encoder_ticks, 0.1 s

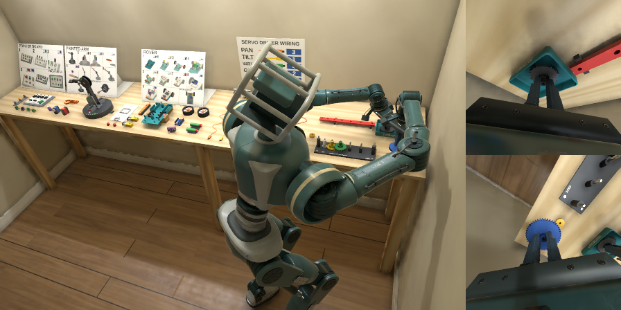R joints 95 9 -95 57 -83 89 -129, 574 -50 111, -1 -1 -100, 6 100 -1, 14. L joints 78 13 -76 45 66 -67 18, 702 130 42, 40 -9 -91, 23 97 1, 13. Torso joints 324. Base. Camera -378 -743 1067, 26 71 -66, 88 -45 -14
3127,2147,962,2693,1101,3064,584,14,2936,2200,1185,2558,2801,1288,2257,13,324,0,0,2048

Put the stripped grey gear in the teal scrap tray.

3127,2148,962,2693,1101,3065,584,7,2929,2198,1184,2553,2798,1296,2256,7,324,0,0,2048
